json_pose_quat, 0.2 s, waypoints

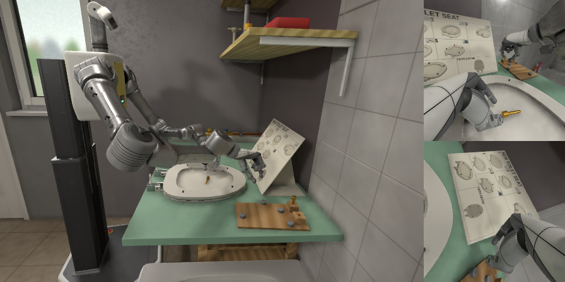R 685 -371 883, 38 -34 -86, 88 41 23, 14, tips 15 29 134, 17 71 135, 7 47 80, -11 44 71. L 529 -161 838, -25 -59 -77, -92 40 0, 16, tips 15 -28 135, 16 -73 136, 7 -47 80, -11 -43 72. Base. Camera 329 -1107 1281, 20 93 -30, 98 -21 2
{"right": {"position": [0.685, -0.371, 0.883], "rotation": [0.261, 0.543, 0.797, -0.033], "gripper": 0.014, "thumb": [0.015, 0.029, 0.134], "index": [0.017, 0.071, 0.135], "middle": [0.007, 0.047, 0.080], "ring": [-0.011, 0.044, 0.071]}, "left": {"position": [0.529, -0.161, 0.838], "rotation": [0.283, 0.515, -0.787, 0.188], "gripper": 0.016, "thumb": [0.015, -0.028, 0.135], "index": [0.016, -0.073, 0.136], "middle": [0.007, -0.047, 0.080], "ring": [-0.011, -0.043, 0.072]}, "base": [0.000, 0.000, 0.000]}

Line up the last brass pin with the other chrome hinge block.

{"right": {"position": [0.709, -0.398, 0.885], "rotation": [0.295, 0.488, 0.819, -0.069], "gripper": 0.016, "thumb": [0.015, 0.028, 0.134], "index": [0.017, 0.073, 0.135], "middle": [0.007, 0.047, 0.081]}, "left": {"position": [0.528, -0.161, 0.838], "rotation": [0.282, 0.513, -0.789, 0.185], "gripper": 0.015, "ring": [-0.011, -0.044, 0.071]}}
